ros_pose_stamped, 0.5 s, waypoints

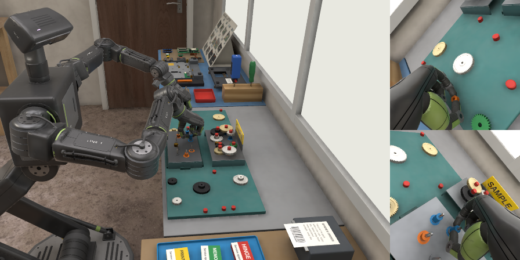R 513 31 49, 0 0 -100, 94 34 0, 2, tips 18 34 106, 18 57 108, 7 45 63, -10 43 56, -22 42 51. L 497 319 9, 0 0 -100, -94 34 0, 1, tips 18 -34 106, 18 -57 108, 7 -44 64, -10 -41 57, -21 -40 52. Base. Camera 401 -1081 715, 10 87 -49, 99 -10 2
right_pose: {position: {x: 0.5134, y: 0.0310, z: 0.0488}, orientation: {x: 0.574, y: 0.819, z: -0.001, w: 0.000}}
right_gripper: {position: 0.0020}
right_thumb: {thumb_x: 0.0180, thumb_y: 0.0338, thumb_z: 0.1063}
right_index: {index_x: 0.0184, index_y: 0.0568, index_z: 0.1080}
right_middle: {middle_x: 0.0066, middle_y: 0.0448, middle_z: 0.0627}
right_ring: {ring_x: -0.0103, ring_y: 0.0428, ring_z: 0.0556}
right_little: {little_x: -0.0221, little_y: 0.0421, little_z: 0.0506}
left_pose: {position: {x: 0.4969, y: 0.3193, z: 0.0090}, orientation: {x: 0.576, y: -0.817, z: 0.001, w: 0.001}}
left_gripper: {position: 0.0010}
left_thumb: {thumb_x: 0.0175, thumb_y: -0.0342, thumb_z: 0.1060}
left_index: {index_x: 0.0184, index_y: -0.0569, index_z: 0.1081}
left_middle: {middle_x: 0.0068, middle_y: -0.0435, middle_z: 0.0639}
left_ring: {ring_x: -0.0097, ring_y: -0.0409, ring_z: 0.0569}
left_little: {little_x: -0.0213, little_y: -0.0405, little_z: 0.0519}
base: {forward: 0.0000, left: 0.0000, turn_left: 0.000}

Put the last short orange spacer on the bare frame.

right_pose: {position: {x: 0.5136, y: 0.0312, z: 0.0432}, orientation: {x: 0.575, y: 0.818, z: -0.001, w: 0.001}}
right_gripper: {position: 0.0062}
right_thumb: {thumb_x: 0.0183, thumb_y: 0.0295, thumb_z: 0.1076}
right_index: {index_x: 0.0185, index_y: 0.0606, index_z: 0.1079}
right_middle: {middle_x: 0.0066, middle_y: 0.0449, middle_z: 0.0626}
right_ring: {ring_x: -0.0104, ring_y: 0.0430, ring_z: 0.0553}
right_little: {little_x: -0.0216, little_y: 0.0417, little_z: 0.0510}
left_pose: {position: {x: 0.4970, y: 0.3014, z: 0.0319}, orientation: {x: 0.559, y: -0.829, z: 0.002, w: 0.003}}
left_gripper: {position: 0.0000}
left_thumb: {thumb_x: 0.0185, thumb_y: -0.0396, thumb_z: 0.1037}
left_index: {index_x: 0.0195, index_y: -0.0513, index_z: 0.1054}
left_middle: {middle_x: 0.0068, middle_y: -0.0443, middle_z: 0.0626}
left_ring: {ring_x: -0.0107, ring_y: -0.0433, ring_z: 0.0556}
left_little: {little_x: -0.0215, little_y: -0.0420, little_z: 0.0505}
base: {forward: 0.0001, left: 0.0002, turn_left: 0.000}
